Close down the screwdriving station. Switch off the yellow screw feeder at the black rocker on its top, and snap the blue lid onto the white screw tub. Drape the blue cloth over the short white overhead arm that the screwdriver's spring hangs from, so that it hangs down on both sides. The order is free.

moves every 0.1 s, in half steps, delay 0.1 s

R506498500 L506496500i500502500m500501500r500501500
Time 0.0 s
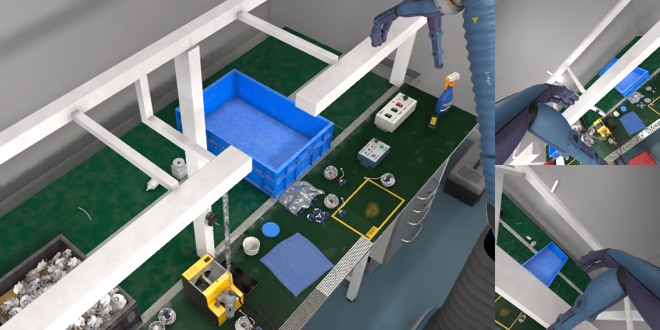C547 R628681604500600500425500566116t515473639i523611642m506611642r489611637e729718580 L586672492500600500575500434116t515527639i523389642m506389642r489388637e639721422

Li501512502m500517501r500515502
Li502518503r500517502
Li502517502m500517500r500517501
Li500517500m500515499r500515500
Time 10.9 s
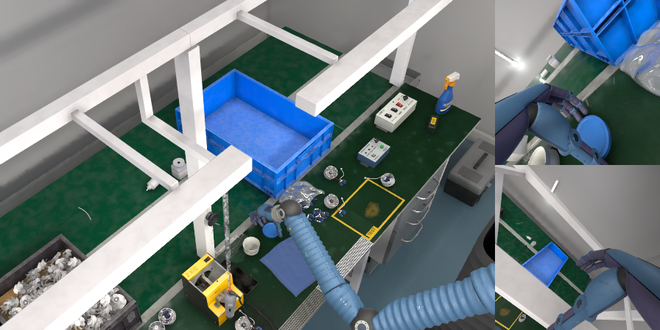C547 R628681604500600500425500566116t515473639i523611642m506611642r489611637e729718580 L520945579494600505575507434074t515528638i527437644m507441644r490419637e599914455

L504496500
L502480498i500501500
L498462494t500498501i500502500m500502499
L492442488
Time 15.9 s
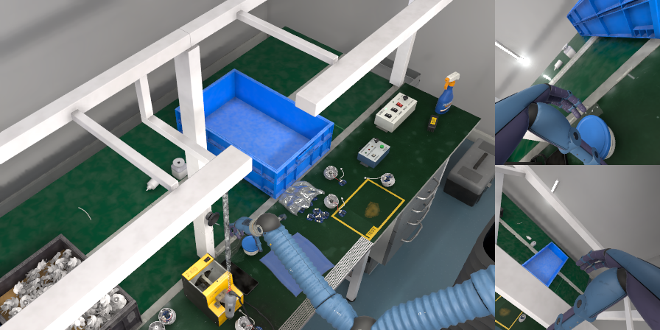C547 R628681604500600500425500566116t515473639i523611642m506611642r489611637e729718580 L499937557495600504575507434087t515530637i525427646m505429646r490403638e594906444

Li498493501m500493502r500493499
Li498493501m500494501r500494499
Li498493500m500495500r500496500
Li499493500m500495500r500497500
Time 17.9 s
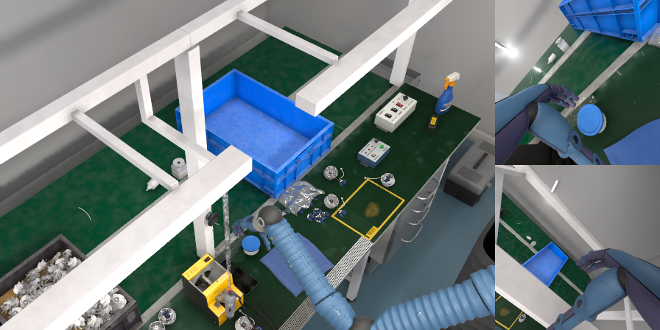C547 R628681604500600500425500566116t515473639i523611642m506611642r489611637e729718580 L508929550509599492575488435116t515529638i523390642m506395644r490388637e591901442

L522484481484500482500m500495498
L522488483486500486500m500497499
L522488485490500488500
L518496488492500492500
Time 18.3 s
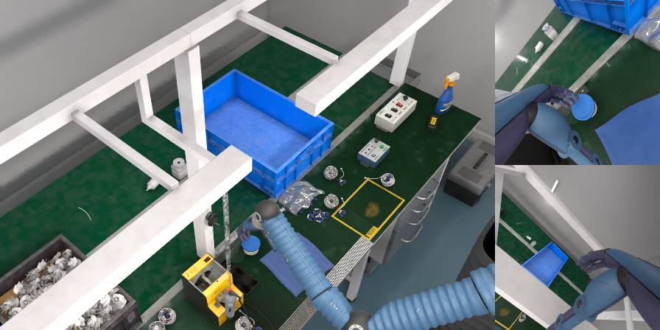C547 R628681604500600500425500566116t515473639i523611642m506611642r489611637e730718580 L514926545523595480572469437116t515529638i523389642m506389642r490388637e588897444

L514504490496500496500
L510506494
L506502496
hold
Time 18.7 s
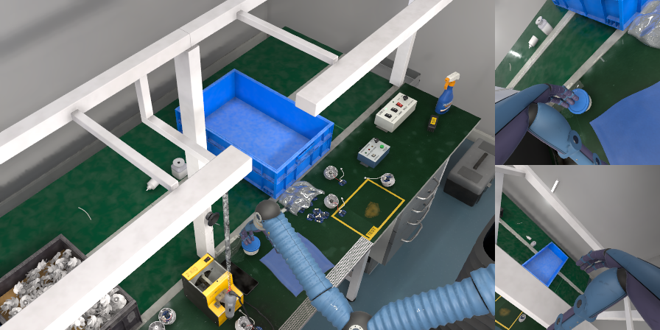C547 R628681604500600500425500566116t515473639i523611642m506611642r489611637e729718580 L516927543526594477571466438116t515529638i523389642m506389642r490388637e589898443

hold
L502496502
L502500502
L502504500
L504506498
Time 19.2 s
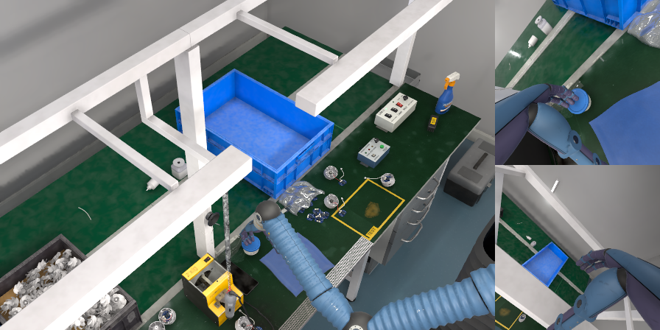C547 R628681604500600500425500566116t515473639i523611642m506611642r489611637e729718580 L516928543526594477571466438116t515529638i523389642m506389642r490388637e589898443

L504506500
L504508500
L504510498i501499500m500499501
L504514498m500499501
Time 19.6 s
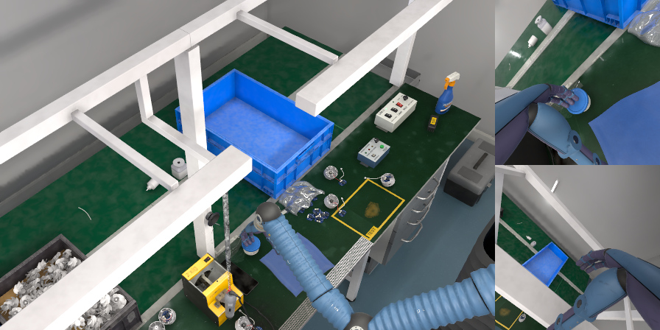C547 R628680604500600500425500566116t515473639i523611642m506611642r489611637e729718580 L516929543525594478571467438116t515529638i523390642m506390642r490388637e589898443

L504518498
L506520498m500499501
L506524498m500498500
L502496500498500498500m500496500
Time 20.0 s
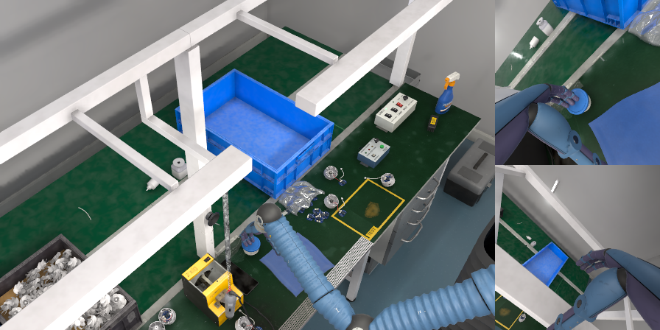C547 R628681604500600500425500566116t515473639i523611642m506611642r489611637e729718580 L516930543523595480572469438116t515529638i523391642m506391642r490388637e590899442

L502496500496500496500
Li501497500m500495500
L504498500i500499500m500498500
hold
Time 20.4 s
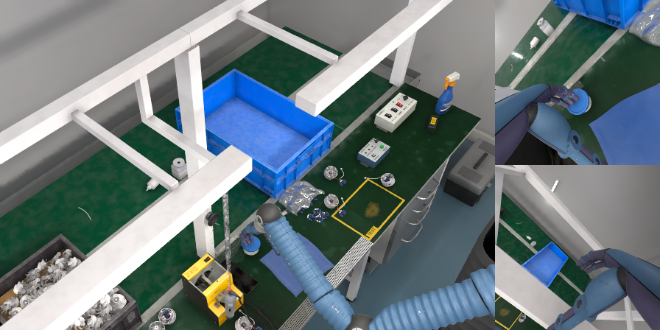C547 R627681604500600500425500566116t515473639i523611642m506611642r489611637e729718580 L515930543524595479572469438116t515529638i524389643m506389642r490388637e590899442

Li499499499
L502492498496500498500t500494503i499507500m500507500r500505500
L496474492496498502500t500497502i500505500m500505501r500502500
L490448484496496508500t500500501i500499500m500501500r500498500
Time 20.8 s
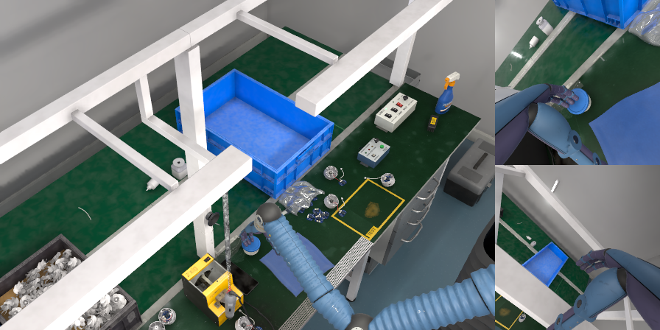C547 R628681604500600500425500566116t515473639i523611642m506611642r489611637e729718580 L516929543524595478571467438116t515527638i523390642m506390642r490390637e589898443

L483426476496494514500m500496500r500497500
L479414473498492518500i500497500
L471412465497492520500
L465418461496492518500
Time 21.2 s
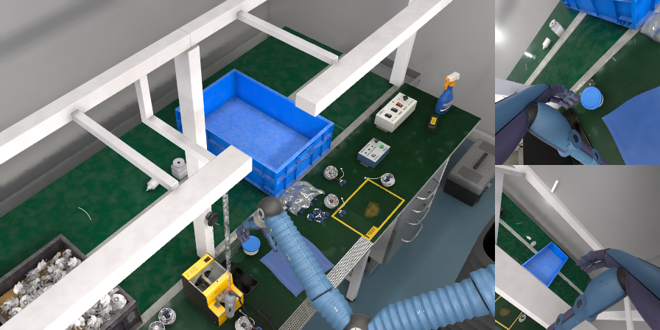C547 R628681604500600500425500566116t515473639i523611642m506611642r489611637e730718580 L511916538516596477577473442116t515527639i523390642m506390642r490389637e587893439

L457432457496492518500
L453450451496492518500
L451466449498492518500
L453476449498494516500
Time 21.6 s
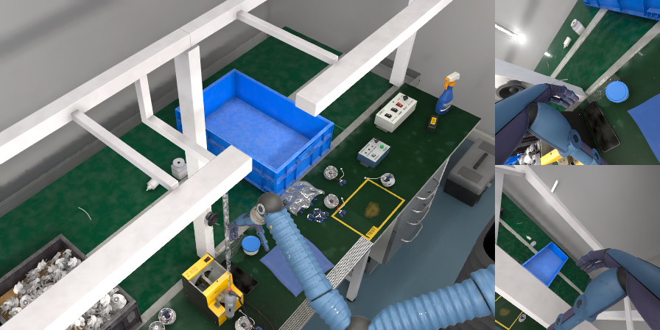C547 R628681604500600500425500566116t515473639i523611642m506611642r489611637e729718580 L500902527503597475584484448116t515527639i523389642m506389642r490389637e584886432

L457488453498494514500
L459494455498494514500
L463502461498496512500
L467504465498496512500e501494480
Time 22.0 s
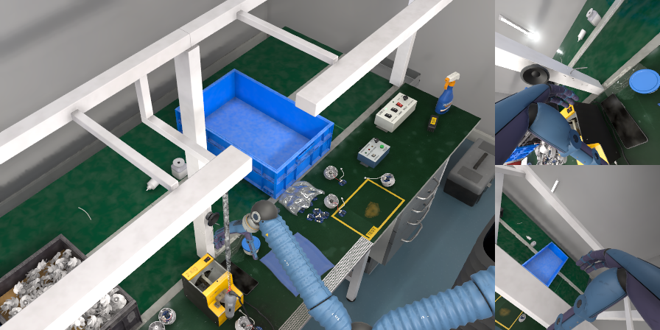C547 R628681604500600500425500566116t515473639i523611642m506611642r489611637e730718580 L490900517495597474587492452116t515527639i523389642m506389642r490389637e585884427

L471504469498496510500
L475502473498496510500
L481500476498496508500
L485498480498498506500
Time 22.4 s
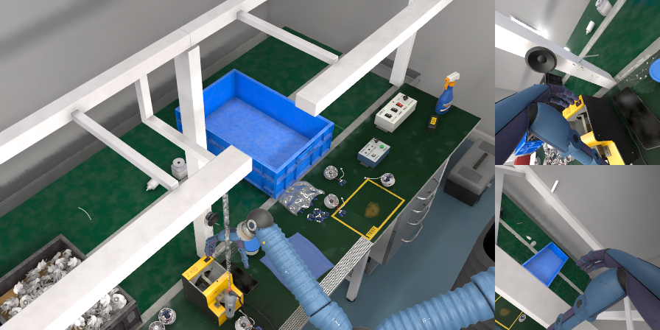C547 R628681604500600500425500566116t515473639i523611642m506611642r489611637e730718580 L483902511489596473589497455116t515527639i523389642m506389642r490389637e585883423

L488498486500498504500
L492498490500498504500
hold
hold
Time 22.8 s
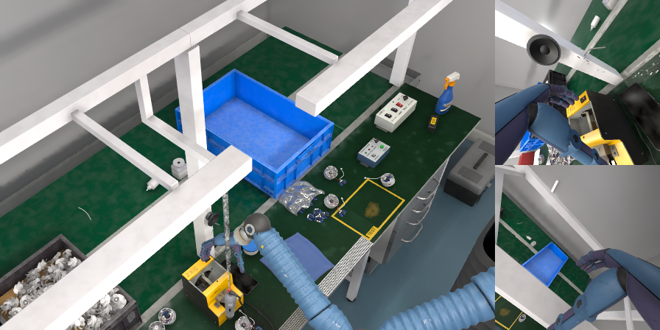C547 R628681604500600500425500566116t515473639i523611642m506611642r489611637e730718580 L480903508487595472590500456116t515527639i523389642m506389642r490389637e585883422

hold
L502496500
L498498498
L496500496
L496504496
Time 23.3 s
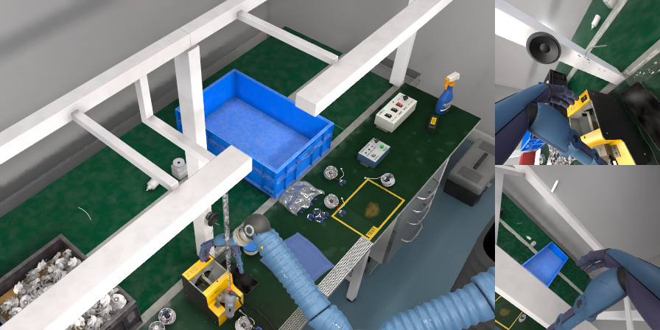C547 R628681604500600500425500566116t515473639i523611642m506611642r489611637e730718580 L479903508486595472590500456116t515527639i523389642m506389642r490389637e585883422

L500506498
L502506500
L504504500
L504504500
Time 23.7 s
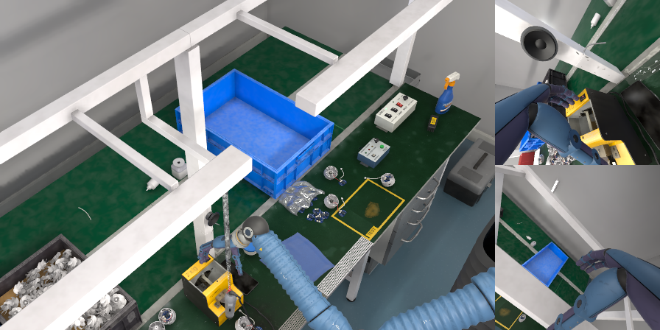C547 R628681604500600500425500566116t515473639i523611642m506611642r489611637e730718580 L479905507487595472590500456116t515527639i523389642m506389642r490389637e586884422

L504502500
L502502500
L502502500
L502504500
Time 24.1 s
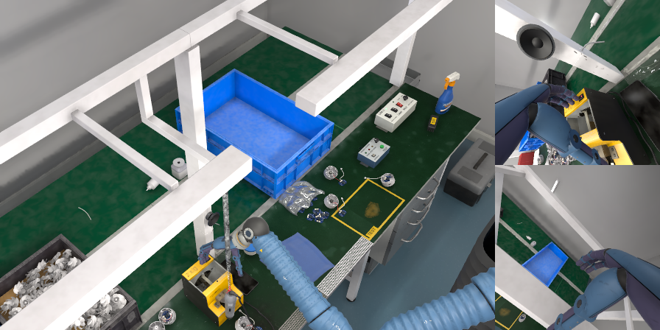C547 R628681604500600500425500566116t515473639i523611642m506611642r489611637e730718580 L479907507486595472590500456116t515527639i522389642m506389642r490389637e586885421

L504504500
L502496500
L502494500
Li502500501
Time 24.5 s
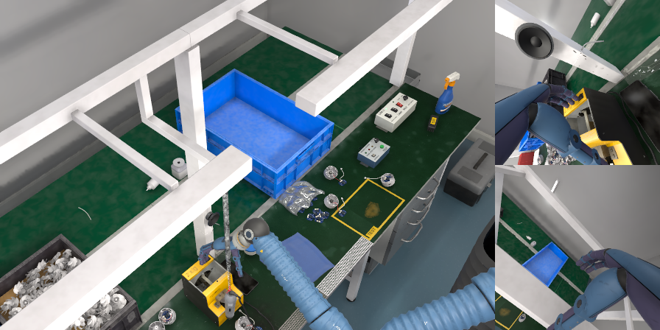C547 R628681604500600500425500566116t515473639i523611642m506611642r489611637e729718580 L478907507486595473590501456116t515527639i522389642m506389642r490389637e586885421

hold
Li502500500
hold
Li501501500
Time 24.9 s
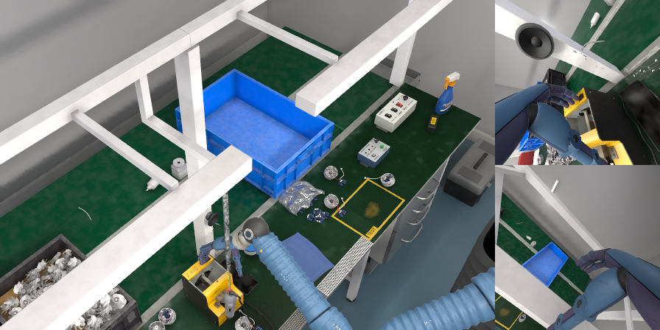C547 R628681604500600500425500566116t515473639i523611642m506611642r489611637e730718580 L478907507486595472590500456116t515527639i523388642m506389642r490389637e586885421

L506492502t500498501i500503500m500502500r500502500
L516476504t500495502i500506500m500506500r500506500
L530460509t500492502i500509500m500509500r500509500
L552454517500502500500t500491502i500510500m500510500r500510500
L575462524502504498500t500491501i500510500m500510500r500510500
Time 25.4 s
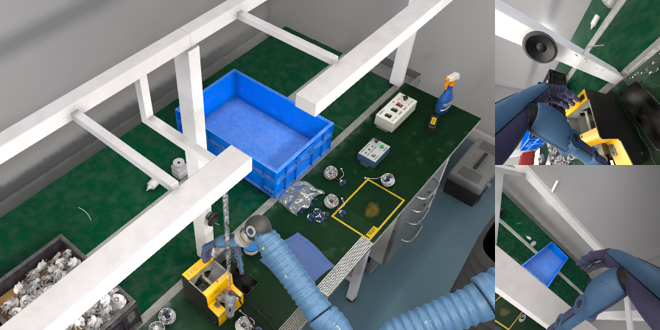C547 R628681604500600500425500566116t515473639i523611642m506611642r489611637e730718580 L483902509486595472590500456108t515520641i523397642m506397642r490397637e586884420

L593478528504508496500t500493502i500510500m500510500r500510500
L605492531506512494500t500490500i500510500m500510500r500510500
L609504533508514492500i500510500m500510500r500510500
L609510533508514490500t500495499i500510500m500510500r500510500
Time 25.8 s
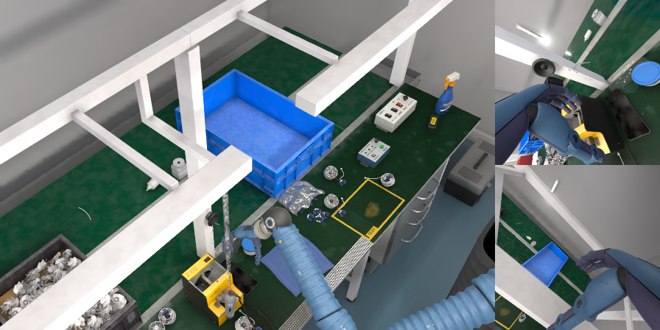C547 R628681604500600500425500566116t515473639i523611642m506611642r489611637e730718580 L502899515487596477586500450082t515507643i523411642m506411642r490410637e589887414

L607518533508514490500t499495500i500510500m500511500r500510500e517520478
L607522533508514490500t500492498i500505500m500505500r500505500e519520479
L607530533508514490500t500492500i500505500m500505500r500505500e522526481
L605534533508514492500t500493501i500504500r500504500
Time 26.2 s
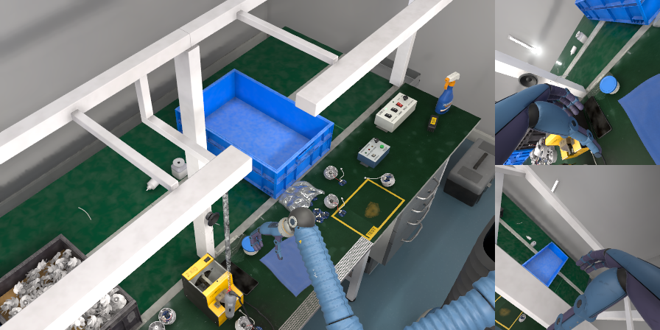C547 R628681604500600500425500566116t515473639i523611642m506611642r489611637e729718580 L522903522490598482581498442067t515503642i523421642m506422642r490421637e592890410

L601542531508514492500m500503500
L595544530508514490500t500496500
L589546528508514490500t500499500
L583544526508512492500t500494501i500504499m500502499
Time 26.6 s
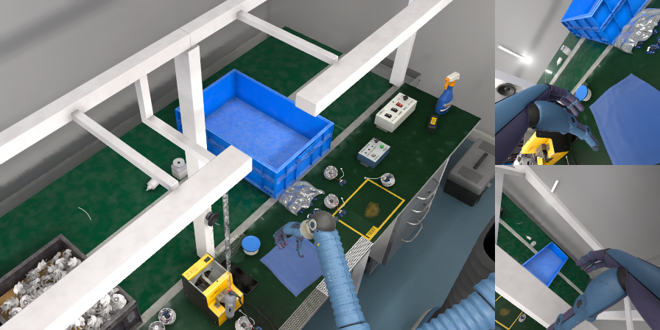C547 R628681604500600500425500566116t515473639i523611642m506611642r489611637e729718580 L543912529494599489575497434056t515496643i523425642m506425642r490424637e597896407

L577540524508510494500t500498500i500501500m501500500
L569534522506510494500t500495501i500502500m500501500
L560530518504510494500t500501500i500498501m500499501
L552526517504508496500t500501500m500499500
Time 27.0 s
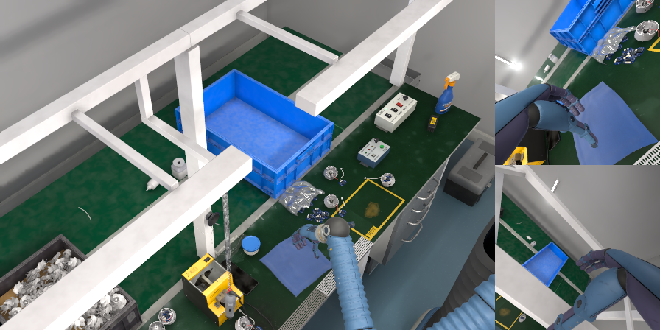C547 R628681604500600500425500566116t515473639i523611642m506611642r489611637e729718580 L561922535499600494568497427050t515491644i523427642m506426642r490424637e603903405

L546522513504506496500
L540518511504506496500
L530514509
L524510507502504498500
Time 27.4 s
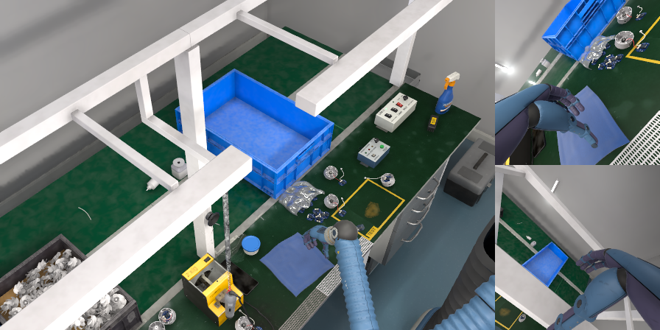C547 R628681604500600500425500566116t515473639i523611642m506611642r489611637e729718580 L570928538501600497564497424052t515492644i523425643m506425642r490424637e606907405

hold
L506498502
hold
hold
L502512500
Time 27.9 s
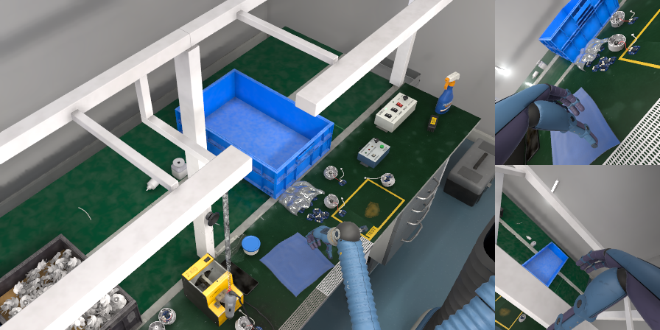C547 R628681604500600500425500566116t515473639i523611642m506611642r489611637e729718580 L572929539502600498563497423052t515492644i523425643m506425642r490424637e606907405

L502528498
L502536498500498500500
L502536498
L502532500
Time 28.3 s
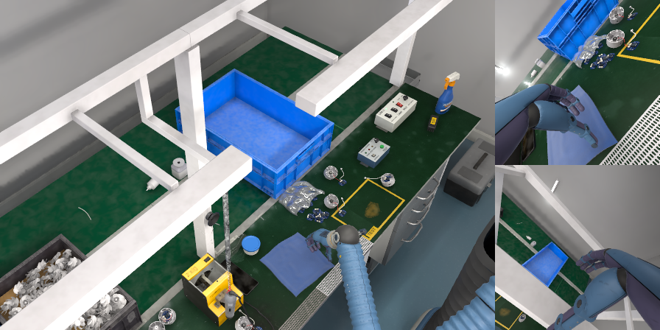C547 R628681604500600500425500566116t515473639i523611642m506611642r489611637e729718580 L572934538502600498564497423052t515492644i523425643m506425642r490424637e608909404

L502526502
L502522500
L502520500
L502516500
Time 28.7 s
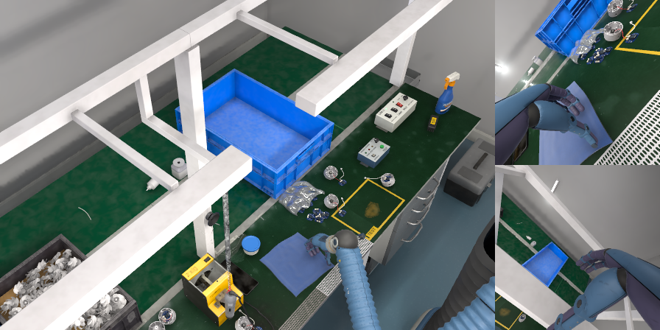C547 R628681604500600500425500566116t515473639i523611642m506611642r489611637e729718580 L572941538502600498564497423052t515492644i523425643m506425642r490424637e610911403

L502510500
L502504500
hold
hold
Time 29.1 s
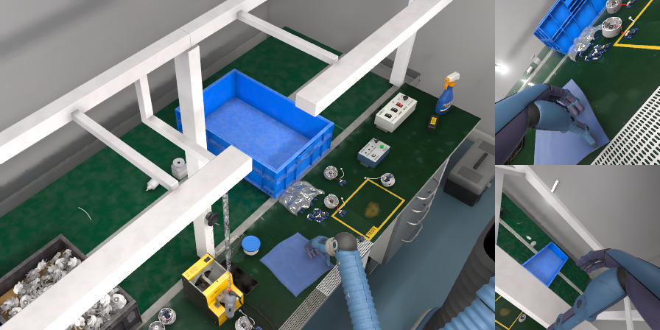C547 R628681604500600500425500566116t515473639i523611642m506611642r489611637e729718580 L572944538502600498564497423053t515492644i523425643m506425642r490424637e611912403

Lt500499500i500503500m500501501r500502500
L502498500t500496500i500506499m500505500r500505500
L502500500
Lt500495501i500506500m500505500r500505500
L504500500t500495500m500505500r500505500
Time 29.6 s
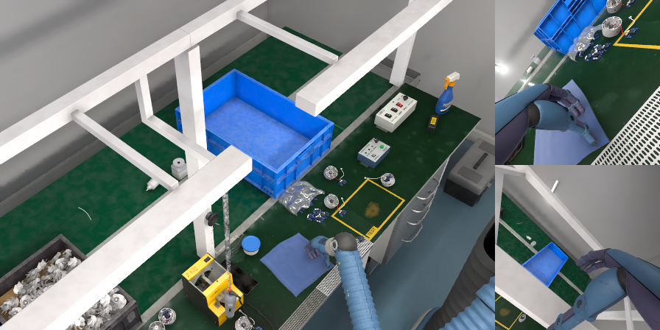C547 R628681604500600500425500566116t515473639i523611642m506611642r489611637e729718580 L572944538502600498564497423046t515490644i523430642m506429642r490429637e611912403

Li500505500m500505500r500505500
Lt500495501i500506500m500505500r500505500
L502502500t500495500i500506500m500505500r500505500
Li500506499m500506499r500505500
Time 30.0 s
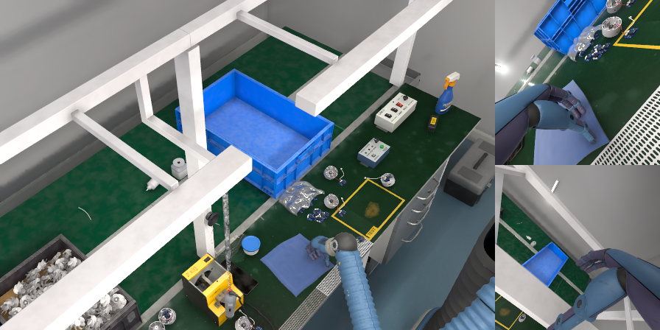C547 R628681604500600500425500566116t515473639i523611642m506611642r489611637e729718580 L572944539502600498564497423038t515487644i523434643m506434642r490436637e611912403

Li500507499m500506499r500505500
Lt500499500i500507500m500505500r500505500
L504500500i500505500m500505500r500505500
Li499506500m500505500r500505500
